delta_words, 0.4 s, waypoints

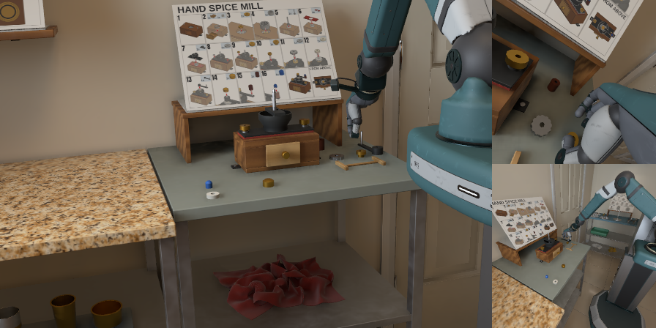R 251 377 1497, -12 99 0, 5 0 100, 21, tips 17 22 107, 16 73 108, 6 43 74. Base. Camera 1273, -1 28 96, 100 5 0

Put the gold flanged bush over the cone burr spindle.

R right 29 down 30 away 11 tipright 2 open 1t500500500i500500500m500500500 B500500500
